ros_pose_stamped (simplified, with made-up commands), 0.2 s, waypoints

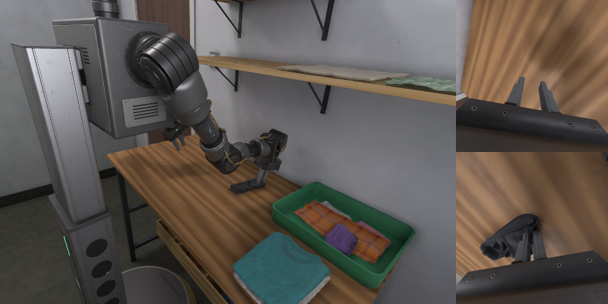R 556 -211 18, -21 13 -97, 83 -50 -25, 7. L 397 183 100, 37 0 -93, -92 -18 -36, 30. Base. Camera -249 -751 585, 66 62 -41, 70 -71 5
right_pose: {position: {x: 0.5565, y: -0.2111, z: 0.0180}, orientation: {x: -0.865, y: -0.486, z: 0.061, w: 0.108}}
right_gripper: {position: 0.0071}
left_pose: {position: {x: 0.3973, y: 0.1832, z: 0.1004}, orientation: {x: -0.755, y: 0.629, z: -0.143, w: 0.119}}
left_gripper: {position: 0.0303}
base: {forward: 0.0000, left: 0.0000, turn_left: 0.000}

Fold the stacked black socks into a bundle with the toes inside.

right_pose: {position: {x: 0.5552, y: -0.2101, z: 0.0235}, orientation: {x: -0.863, y: -0.493, z: 0.050, w: 0.099}}
right_gripper: {position: 0.0060}
left_pose: {position: {x: 0.3976, y: 0.1830, z: 0.1003}, orientation: {x: -0.755, y: 0.629, z: -0.143, w: 0.119}}
